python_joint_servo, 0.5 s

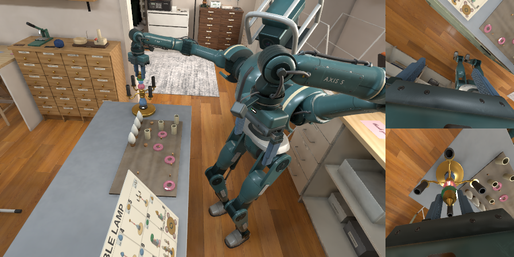R joints 88 66 -71 76 -95 106 155, 480 -481 236, 0 0 -100, -56 83 0, 36. L joints -8 129 29 100 131 -97 26, 370 348 402, 0 0 -100, 0 -100 0, 110. Torso joints 445. Base. Camera 688 653 763, -34 -71 -62, -92 40 5
right.servo_j([1.531, 1.159, -1.233, 1.328, -1.661, 1.855, 2.705])
right.gripper.move(0.036)
left.servo_j([-0.146, 2.254, 0.499, 1.744, 2.294, -1.699, 0.451])
left.gripper.move(0.110)
torso.move(0.445)
base.move(0.000, 0.000, 0.000)

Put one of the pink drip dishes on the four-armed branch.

right.servo_j([1.549, 1.151, -1.227, 1.318, -1.664, 1.878, 2.705])
right.gripper.move(0.039)
